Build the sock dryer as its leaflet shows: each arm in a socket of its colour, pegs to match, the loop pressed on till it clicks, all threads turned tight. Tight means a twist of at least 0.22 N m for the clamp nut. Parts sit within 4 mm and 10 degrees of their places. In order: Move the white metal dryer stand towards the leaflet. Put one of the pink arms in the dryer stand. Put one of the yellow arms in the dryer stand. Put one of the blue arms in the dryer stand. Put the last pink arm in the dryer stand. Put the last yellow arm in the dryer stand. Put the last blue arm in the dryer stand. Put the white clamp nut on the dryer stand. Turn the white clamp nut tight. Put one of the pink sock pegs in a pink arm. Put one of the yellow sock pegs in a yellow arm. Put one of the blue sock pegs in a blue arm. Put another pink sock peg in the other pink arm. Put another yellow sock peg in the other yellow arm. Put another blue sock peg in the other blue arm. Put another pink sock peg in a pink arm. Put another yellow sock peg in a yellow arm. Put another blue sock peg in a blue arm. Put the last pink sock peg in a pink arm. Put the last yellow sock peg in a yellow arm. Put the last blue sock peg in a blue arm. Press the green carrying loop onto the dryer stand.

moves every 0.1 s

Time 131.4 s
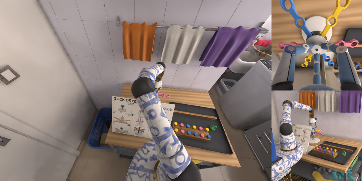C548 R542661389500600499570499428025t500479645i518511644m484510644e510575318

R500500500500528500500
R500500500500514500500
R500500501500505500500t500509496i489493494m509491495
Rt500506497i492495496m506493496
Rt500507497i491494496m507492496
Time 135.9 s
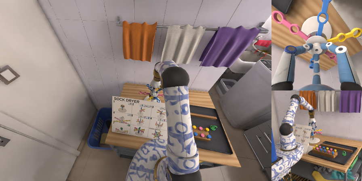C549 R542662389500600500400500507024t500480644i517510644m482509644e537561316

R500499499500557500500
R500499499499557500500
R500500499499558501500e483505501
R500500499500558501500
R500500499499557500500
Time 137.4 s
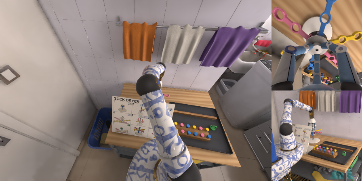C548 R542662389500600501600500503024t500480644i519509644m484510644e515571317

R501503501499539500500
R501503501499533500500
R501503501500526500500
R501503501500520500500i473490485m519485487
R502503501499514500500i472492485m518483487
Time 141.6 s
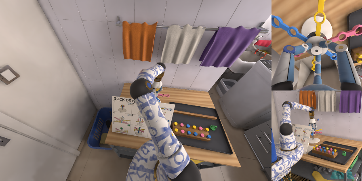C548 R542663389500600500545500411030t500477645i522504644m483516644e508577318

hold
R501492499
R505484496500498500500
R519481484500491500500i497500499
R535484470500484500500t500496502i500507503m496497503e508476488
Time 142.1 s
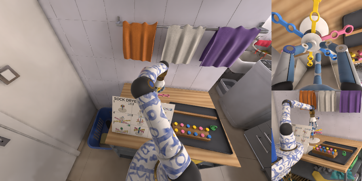C548 R547657385500600500553500415029t500476645i520506643m482516644e510573316

R546492462500479500500t500499501i499505502m497496501e513475488
R549500458500476500500t500506498i492500498m506492497e519476490
R551505457500476499500t500501500i499501500m500498500
R551507457500476499500t500505499i494497498m507496498
R551510457500476499500t500497502i506503503m495503503
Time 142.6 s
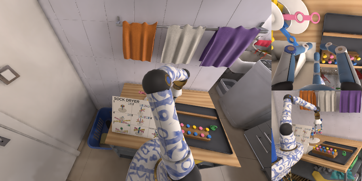C548 R573658363500600501583501445023t500479645i515509644m484509644e520560311

R551512457499476499500m496502502
R551512457499476499500
R550513458500476499500
R550514458500476499500e538495501
R549515459500476499500e539499501
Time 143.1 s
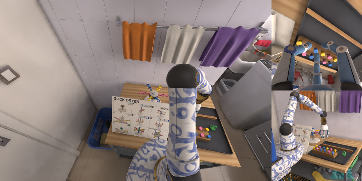C548 R600665341500600500599500485033t500476647i521512647m479512647e540554310

R549517460500477499500e543501501
R548518460500478499500e545503499
R542517465500480499500e541505499
R534516472500483499500e535507499
R522514482500489499500
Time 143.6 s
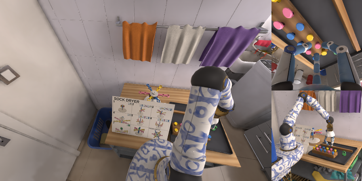C548 R622674323500600500598500521033t500476647i521512647m479512647e562556310

R512512490500495500500
R504508496500498500500
R501504499
hold
hold
R500500500
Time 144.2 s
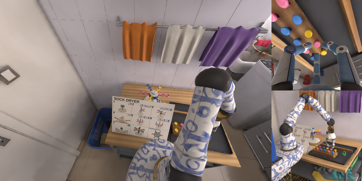C548 R624677321500600500597500524033t500476647i521512647m479512647e566558310

hold
R500501500
R500504500
R500507500
R501512500
R501515500t500503500i497498500m502499500
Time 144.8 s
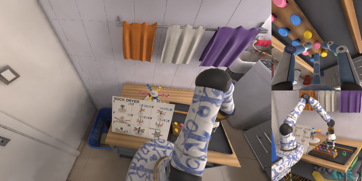C548 R624681321500600500597500524033t500476647i521512647m479512647e568560312

R500512500t500505500i495497500m504498500
R500507500t500505500m504498500
Rt500505500i495497500m504498500
R500501500t500505500i496498500m504498500
Rt500502500i498499500m502499500
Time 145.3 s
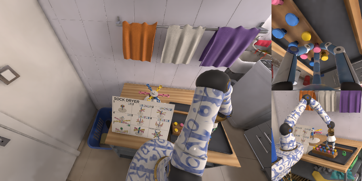C548 R624684321500600500597500524022t500482647i516509647m483510647e569561313

Rt500504498i494497497m506497497
R500497500t500507496i489493493m511494494
R500492500t500510494i485491491m514492492
R500483500t500510495i486492492m513492493
R500475500i487493493
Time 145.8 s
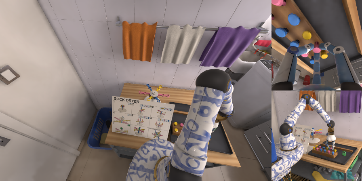C548 R624681321500600500597500524019t500483646i515508646m485509646e568559311

R500470499
R499470500
R500477500
R500486500
R500494500
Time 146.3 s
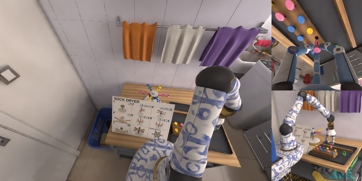C548 R624668321500600500597500524019t500483646i515508646m485509646e563553306

R500498500
hold
hold
R494497507e492501504
R486493515
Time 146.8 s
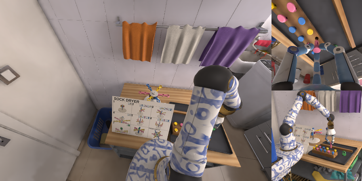C548 R622667323500600500597500524019t500483646i515508646m485509646e561553307

R473487526499500500500
R462482535
R455479540
R451479541500499500500
R450479541
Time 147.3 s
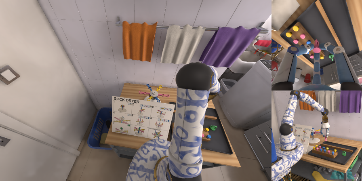C548 R601657342501600500597499524019t500483646i515508646m485509646e545550305

R450480541500499500500e467500497
R449481540i487494493m512491493
R448482540
R447482538499500500500
R446483538
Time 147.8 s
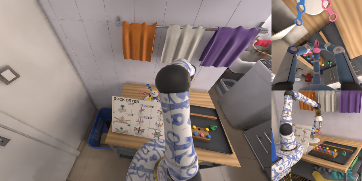C548 R573647363502600499597498525019t500483646i514508646m484508646e529550303

R445485537500499500500
R445486536e478512506
R444488536e478515508
R443490535e480518511
R442495534
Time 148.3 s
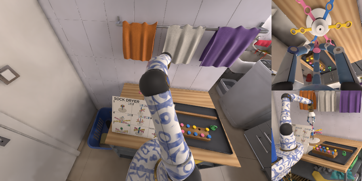C548 R543640382503600499597498526019t500483646i514508646m484508646e517557306

R443501532500499500500i488493494m513493493
R450511527
R461520520
R478522511
R492518505
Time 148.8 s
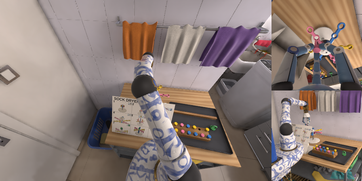C549 R523648392503600498596497526019t500483646i514508646m484509646e510569313

R499511501
R501506500
hold
hold
hold
R500501499
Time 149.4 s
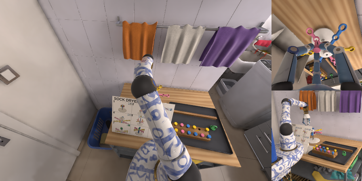C548 R522650392503600499596498526019t500483646i514508646m484509646e510569314

R500503499
R500504499
R500504500
R500504500
R500504500
